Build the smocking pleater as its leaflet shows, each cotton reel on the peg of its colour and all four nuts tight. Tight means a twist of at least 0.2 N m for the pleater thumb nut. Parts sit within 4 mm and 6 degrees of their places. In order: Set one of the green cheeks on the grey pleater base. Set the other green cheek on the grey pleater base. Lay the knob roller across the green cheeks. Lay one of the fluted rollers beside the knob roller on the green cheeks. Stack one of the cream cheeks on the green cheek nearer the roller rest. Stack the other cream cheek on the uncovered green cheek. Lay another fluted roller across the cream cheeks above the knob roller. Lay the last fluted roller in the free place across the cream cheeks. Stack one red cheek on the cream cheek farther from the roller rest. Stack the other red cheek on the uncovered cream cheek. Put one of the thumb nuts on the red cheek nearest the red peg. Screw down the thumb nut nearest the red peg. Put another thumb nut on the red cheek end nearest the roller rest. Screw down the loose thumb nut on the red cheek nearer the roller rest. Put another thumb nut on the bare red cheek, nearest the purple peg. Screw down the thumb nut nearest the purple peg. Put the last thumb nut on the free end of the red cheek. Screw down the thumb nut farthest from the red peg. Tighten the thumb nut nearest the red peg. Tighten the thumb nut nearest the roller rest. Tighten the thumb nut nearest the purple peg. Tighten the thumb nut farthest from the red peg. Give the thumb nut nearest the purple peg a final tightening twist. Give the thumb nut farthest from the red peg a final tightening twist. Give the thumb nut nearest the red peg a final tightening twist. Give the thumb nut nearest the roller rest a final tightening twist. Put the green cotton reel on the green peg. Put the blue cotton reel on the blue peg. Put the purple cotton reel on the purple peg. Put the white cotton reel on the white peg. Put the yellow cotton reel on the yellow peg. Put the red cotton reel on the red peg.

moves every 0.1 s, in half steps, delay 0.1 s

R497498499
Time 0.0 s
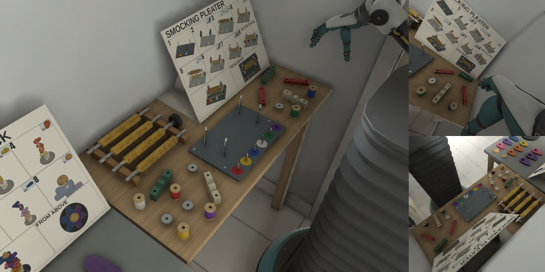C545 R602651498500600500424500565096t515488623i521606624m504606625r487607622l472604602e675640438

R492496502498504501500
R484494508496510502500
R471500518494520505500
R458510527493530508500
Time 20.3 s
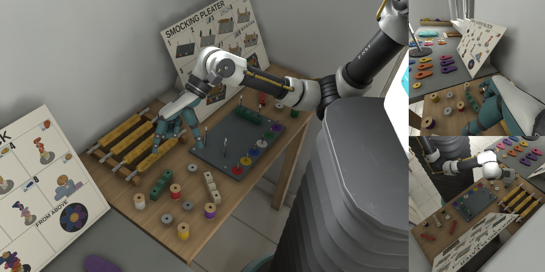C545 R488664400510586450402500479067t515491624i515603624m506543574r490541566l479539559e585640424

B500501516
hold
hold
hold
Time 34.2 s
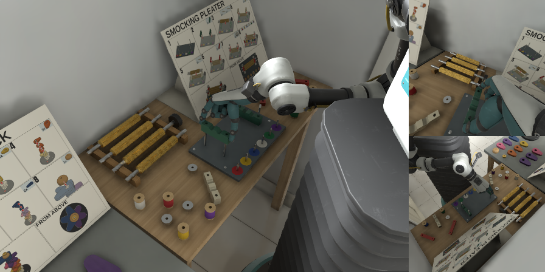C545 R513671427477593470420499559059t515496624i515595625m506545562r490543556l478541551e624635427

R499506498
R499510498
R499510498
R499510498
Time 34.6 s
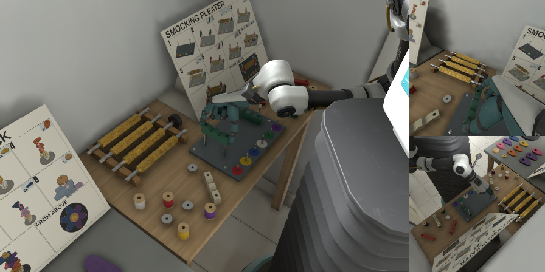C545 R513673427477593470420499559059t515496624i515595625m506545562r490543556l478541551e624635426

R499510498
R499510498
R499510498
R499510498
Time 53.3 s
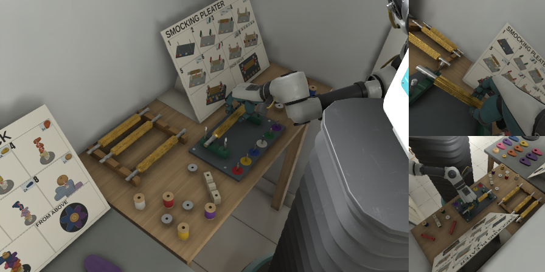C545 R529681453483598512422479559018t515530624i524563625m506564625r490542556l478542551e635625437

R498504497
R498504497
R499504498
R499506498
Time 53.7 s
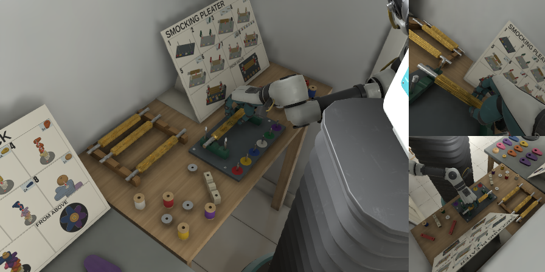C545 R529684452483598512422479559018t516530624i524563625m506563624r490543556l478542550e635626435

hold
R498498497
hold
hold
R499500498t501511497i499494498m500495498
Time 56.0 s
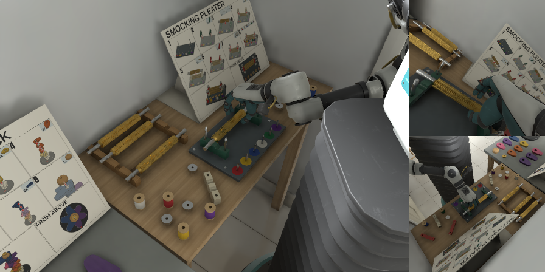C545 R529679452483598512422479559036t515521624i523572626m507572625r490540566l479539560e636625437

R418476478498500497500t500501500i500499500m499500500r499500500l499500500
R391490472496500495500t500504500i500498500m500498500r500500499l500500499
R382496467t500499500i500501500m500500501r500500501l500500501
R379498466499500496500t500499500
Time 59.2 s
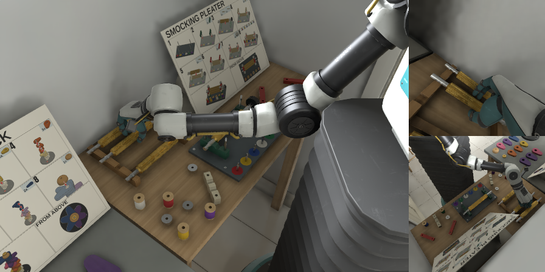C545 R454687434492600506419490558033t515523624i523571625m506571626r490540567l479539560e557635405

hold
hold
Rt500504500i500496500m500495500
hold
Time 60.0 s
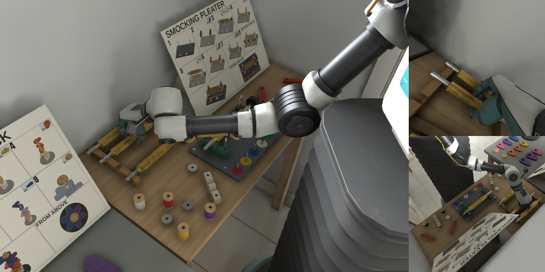C545 R454689434492599506419490558023t515527624i523566625m506565625r490540567l479539560e557634406

Rt500499500i500499500m500499500
Rt500508498i499496499m500494499r500501498l500500498
Rt501517495i499492497m499491497r500500497l501500497
Rt502522493i499489496m499489495r500500497
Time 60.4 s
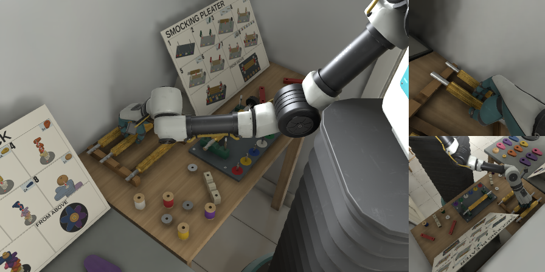C545 R454689434492599506419490558019t515529624i523564626m507563625r490540565l479539559e557634406

Rt502520493r500500497l501501497
Rt502521493i498489496m500489495r500500497
Rr500500497l500500498
Rt502520493r500500497l500500498
Rm499489496r500500497l500500498
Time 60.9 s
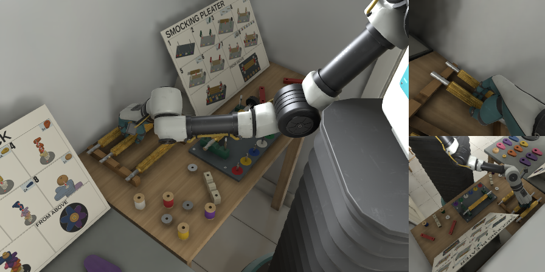C545 R454689434492599506419490558017t515531624i523563625m507563625r490540561l479539555e557634406

hold
Rr500501498l500501498
hold
R500494497
Rr499501499l500501499
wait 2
R502480496r500501499
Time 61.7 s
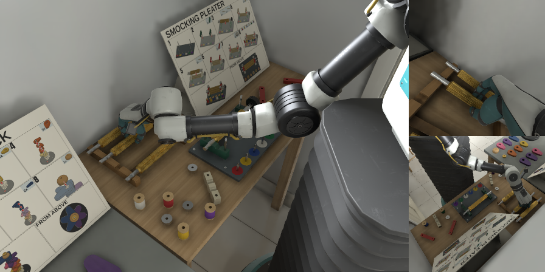C545 R454689434492600506419490558017t515531624i523563625m506563625r490542557l478541551e557634405

R503462498500496500500
R513440501501488494500
R524428505500478490500
R537430507501468484500
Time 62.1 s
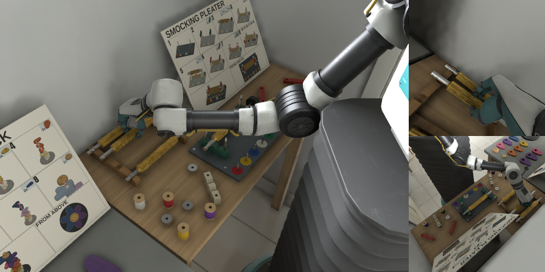C545 R455682434494600506416492554017t515530624i523563625m506562625r490542556l478542551e558635406

R545442507502458479500
R549454509504454478500
R549462509504452478500
R547466508505452479500
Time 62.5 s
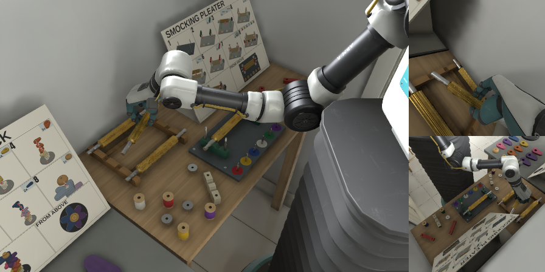C545 R464673436506600507404504529017t515530624i523563625m506562625r490542556l478542551e562636412

R547468508508452480500
R549472506508452480500
R549472506509452481500
R549476506509452481500
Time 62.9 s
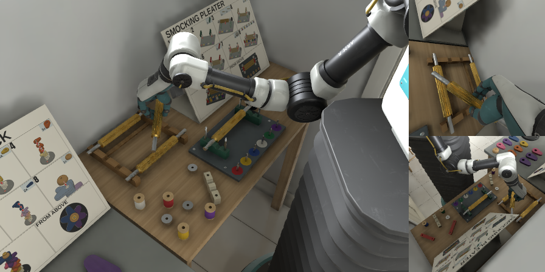C545 R474668438516597516401517496017t516530624i523563625m506563625r490542556l478542551e566636420

R547476508510452483500
R548478505511452485500m499488495r500501499
R547480503511452485500
R547484503509450486500
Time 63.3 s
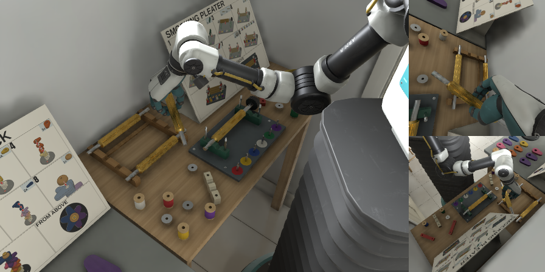C545 R484664440519594529410529466017t516531624i523563625m506562625r490543556l478542551e569636426

R547484503511450487500
R548486502511452487500
R546486502511452487500t500520493
R544488500511452487500
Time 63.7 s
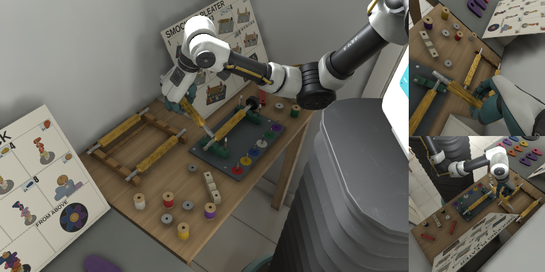C545 R493663441515590542430539441017t516531624i523563625m506562625r490543556l478542551e573636431

R543490501510452490500
R544492500510452490500
R544492500511452492500
R543494498511452492500
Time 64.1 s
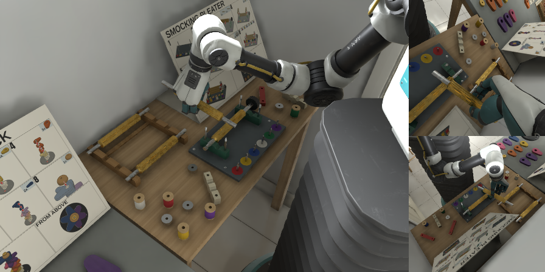C545 R501662442505585552456549425017t515531624i523563625m506562625r490543556l478542551e578636434

R540496498511452492500
R540498498511454492500
R539498499511454492500
R539498499510454493500
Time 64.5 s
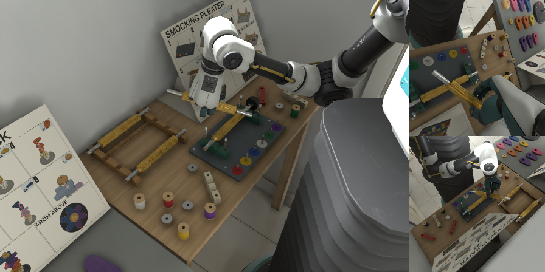C545 R508662443491581558484556419017t515531624i523563625m506562625r490543556l478542551e585637435

R539500499511454495500
R540502498511456495500
R538504497512456496500
R536504499512456496500t499519494m500487494
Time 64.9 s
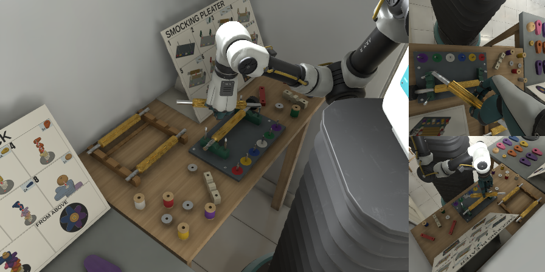C545 R515663443476577559512562423017t515531624i523563625m506563625r490543556l478542551e592637436

R535506497512456496500
R536508499513456498500
R534510500513458498500
R534512500512458499500
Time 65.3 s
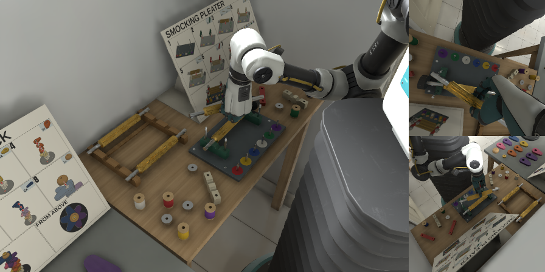C545 R522665443459573555535568436017t515531624i523563625m506563625r490543556l478542551e602637434

R532514497513458501500
R534526495513460501500
R531536492511464502500
R526544491508474501500
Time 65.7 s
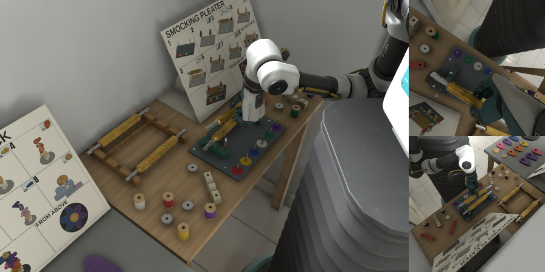C545 R528670443444568547550573454017t514531624i523563625m506563625r490543556l478542551e613637432

R516542491506486501500
R508534494
R502520496
R500506497
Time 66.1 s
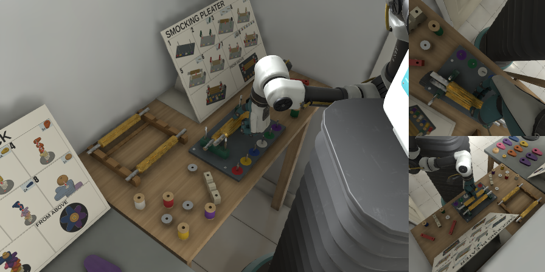C545 R531678442440566544554575461017t514531624i523563625m506563625r490543556l478542551e620637426

hold
hold
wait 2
R498496497t501519493i499489497m499486493
R495498496
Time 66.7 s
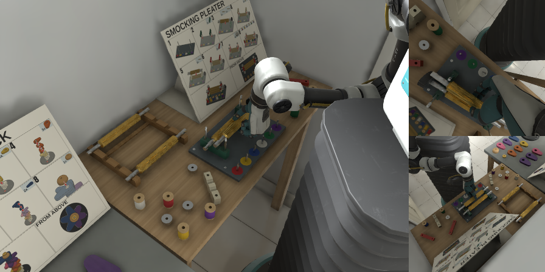C545 R531679442440567544554575461017t514531624i523563625m506563625r490543556l478542551e621637425

hold
hold
hold
hold
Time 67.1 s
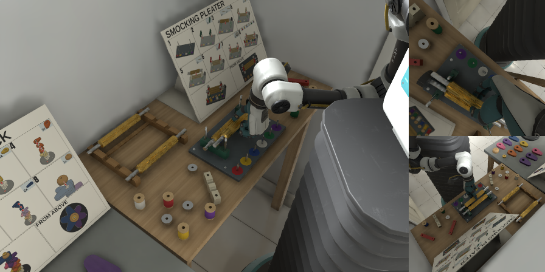C545 R530679442440567544554575461017t515531624i524564626m506563625r490543556l478542551e620637425

hold
hold
hold
R498496494502500499500
R495498494
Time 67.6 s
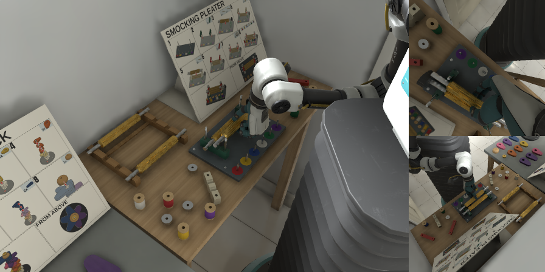C545 R530679442440567544554575461017t515531623i524564626m506563625r490543556l478542551e620637424

R494498492503502498500
R495500494
R496502495
R499504498
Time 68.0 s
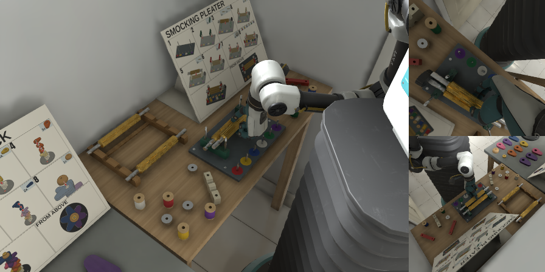C545 R529680441441567545554575461017t515531623i524564626m506563625r490543556l478542551e618639421

R500506500t501518494i498488496
R500506497
R500506497
R500506497
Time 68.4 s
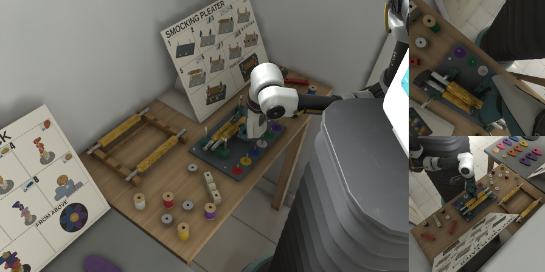C545 R529682441441567546554575461017t515531624i523564626m506563625r490543556l478542551e618639420

R499506498
R499506498
R499506498
R500504497
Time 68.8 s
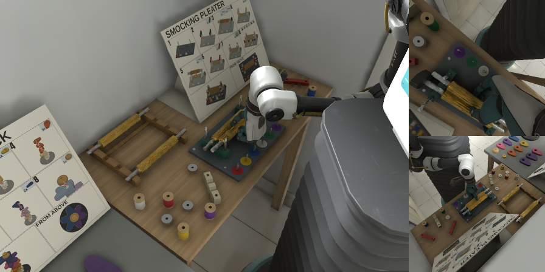C545 R529684442441567546554575461017t515531624i523564626m506563625r490543556l478542551e618639420

hold
R499494498
hold
hold
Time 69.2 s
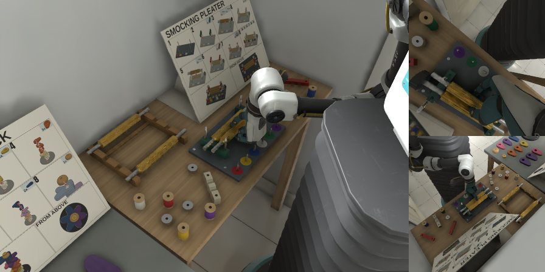C545 R529685441441566546554575461017t515530624i523563625m506562625r490543556l478542551e619639420

hold
hold
hold
R498498497t500511497i500494498m500493497
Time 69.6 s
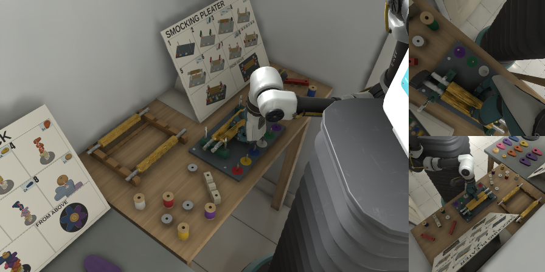C545 R529685442441567546554575461017t515530624i523563625m506562625r490543556l478542551e618639420

Rt500501500i500499500m500499500
Rt500498500i500502500m500502500
Rt500496500i499503500m500503500
R499496498t500492500i499506499m500506499r500499502l500499502
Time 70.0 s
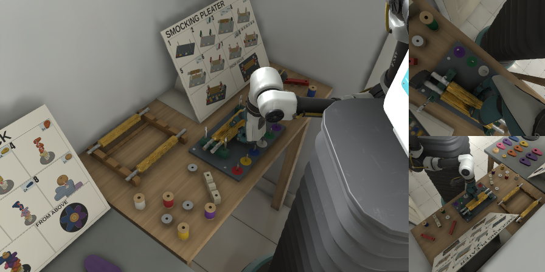C545 R529685441441567546554575461021t515529624i523566626m506565626r490543556l478542551e618639420

Ri500506499m500506499r500498504
Rm500506499r500499503l501498505
Ri501502500m500502500r500499506l500499503
hold
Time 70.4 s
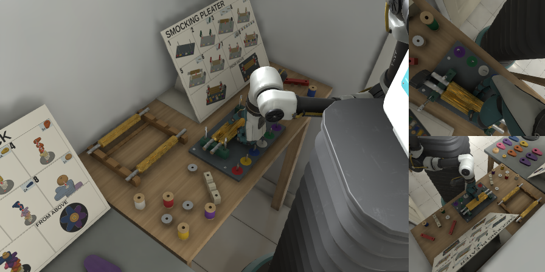C545 R529684441441566546554575461035t515522624i523572625m506572625r490541559l478540554e618639420

Rm501500501l500500502
Rr500500502
Ri500499500r500500502
Rl501500502
hold
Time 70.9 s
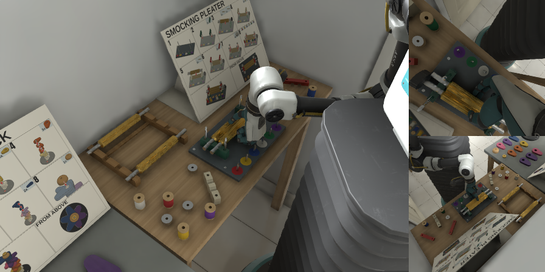C545 R529684441441567546554575461035t515522624i523572625m507571625r490541565l478539557e618639420

Rr500499501
Rl500500501
R499500498
Rm500501500
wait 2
R509486491
R520472483m500503501
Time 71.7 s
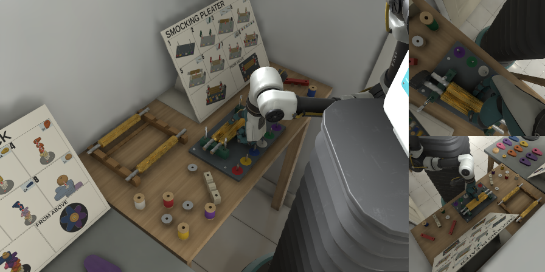C545 R529684441441567546554574461035t515522624i523572625m507571625r490540566l479539559e618639420

R522450482m500501500
R515438487
R503436490500508500500m500499500
R491446494497518500500
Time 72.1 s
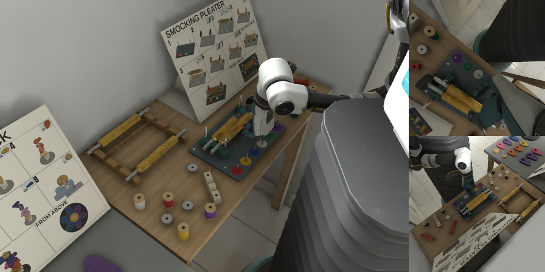C545 R533675439441567546554575461036t515522624i523572625m507573625r490540566l479539559e621638418

R482460496493530500500
R478472496491536501500
R475480496490540503500
R475484496490540503500
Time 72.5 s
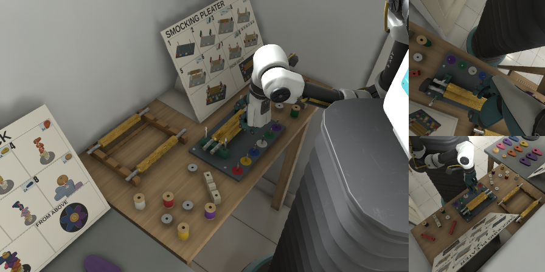C545 R530668438451569553544573447035t515522624i523572625m507572626r490540566l479539559e614640419

R476488495490540503500
R478490496491540504500
R478492496492542506500
R476494495492542506500
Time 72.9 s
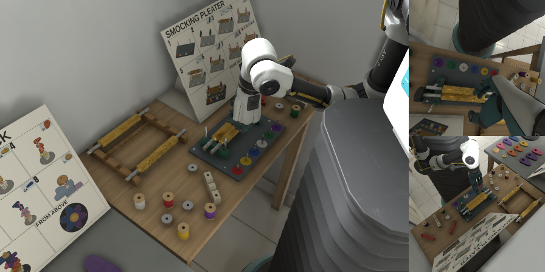C545 R526666438465572560525569433035t515522624i523572625m507572626r490540566l479539559e606641421

R476494495493540507500
R478494496493540510500
R478494496493542510500
R478494496494542509500
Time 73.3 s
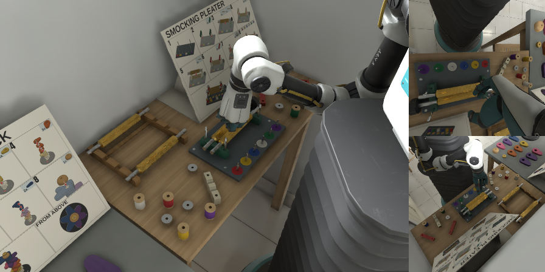C545 R523665438479573565501566425035t515522624i523572625m507572626r490540566l479539559e601642421

R475494496494542509500
R474494494494542509500
R472492496494544509500
R471492494494546509500
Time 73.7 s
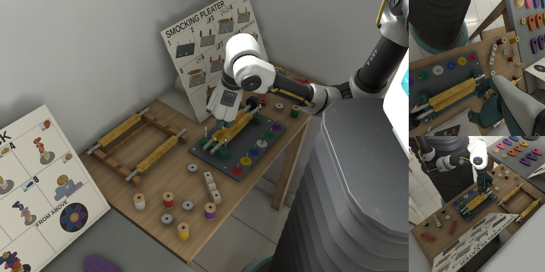C545 R518665438494575565475562426035t515522624i523572625m507572626r490540566l479539559e596642421

R471492494495546506500
R468490493495546506500
R468488493494548509500
R468488493494548509500
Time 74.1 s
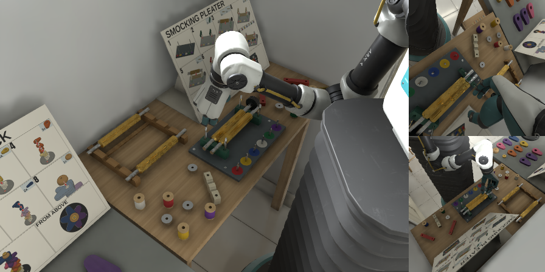C545 R513664437511578561449557436035t515522624i523572625m507572626r490540566l479539559e589642418

R465488493493550507500
R463488493491550509500
R463486493493550510500
R461486491493550510500
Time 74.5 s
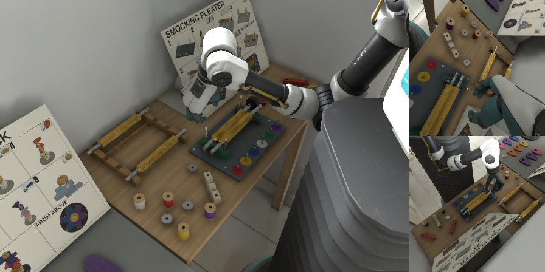C545 R506662436526582551427551455035t515522624i523572625m507572626r490540566l479539559e581641417

R460484489490550510500
R460482489488552511500
R460482489487552512500
R457482489488552514500
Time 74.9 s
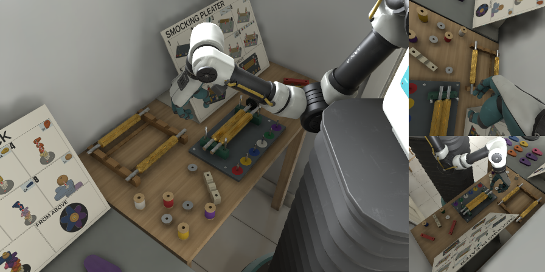C545 R499659433535587534412543480035t515522624i523572625m507572626r490540566l479539559e573640415

R457482489486550515500
R458484486487550517500
R458486486488550518500
R459492485488552518500
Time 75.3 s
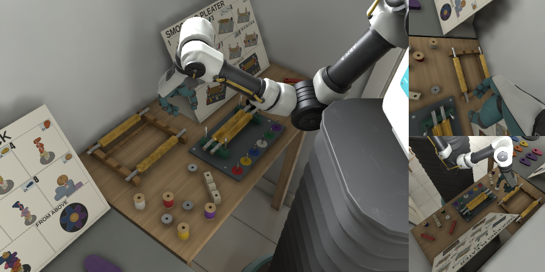C545 R490657430534593513406533509035t515522624i523572625m507572626r490540566l479539559e567638415

R461500487490550520500
R461512487491550519500
R462532485492546520500
R466548487494542519500
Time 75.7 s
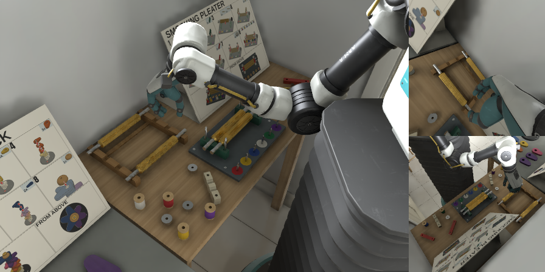C545 R481659427523597496411523539035t515522624i523572625m507572626r490540566l479539559e564637411

R479556491498528514500
R491552494500516507500
R499538496
R500522497
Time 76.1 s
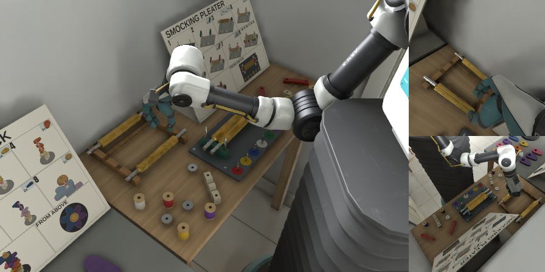C545 R477670426515599491418517554035t515522624i523572625m507572626r490540566l479539559e566639407

hold
R502502499
R502498499
hold
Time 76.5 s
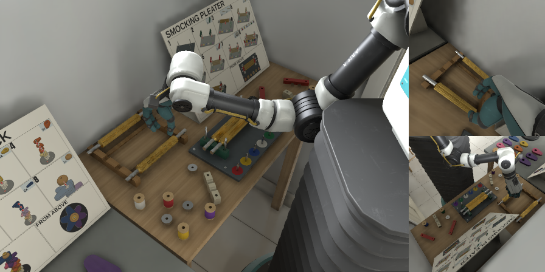C545 R477672426514599491418517554035t515522624i523572625m507572626r490540566l479539559e567639406

hold
hold
hold
R503494498
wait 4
Rt500497501i500505501m499496498
Rt500487502i498516502m498483487
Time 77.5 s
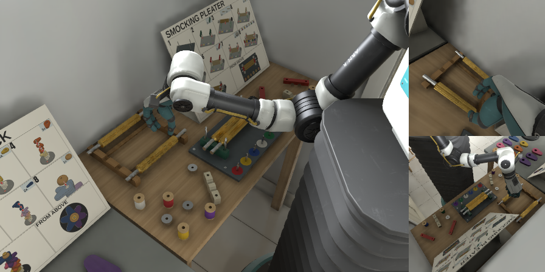C545 R477671426514599491418517554035t515522624i523572625m507572626r490540566l479539559e567639406

Rt500475501i495525501m499474469
Rt500474499i493524499m501477460
Rt500479497i494518496m501490469
Rm501498481
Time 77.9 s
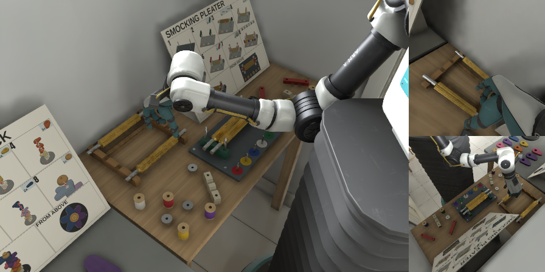C545 R477671426514599491418517554057t515499626i519597627m505546595r490540566l479539559e567639406

Rm500500491
Rm500500495
hold
B497501501
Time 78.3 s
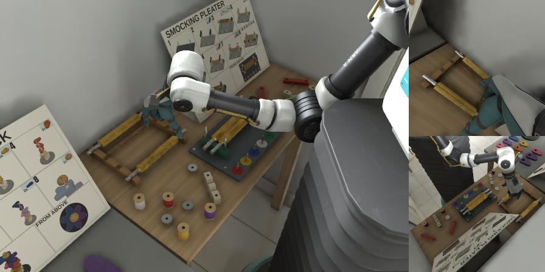C545 R477671426514599491418517554072t515488623i516606623m506543575r490540566l479539559e567639406

B488504504
B475508507
B462513511
B452516514
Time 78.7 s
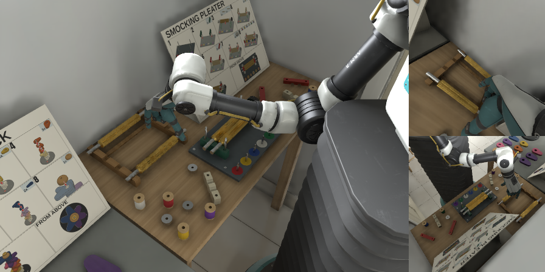C545 R480672423515598491417517553072t515488623i515606623m506544574r490540566l479539559e572639404

B444518517
B440519518
B440519518
B445518516
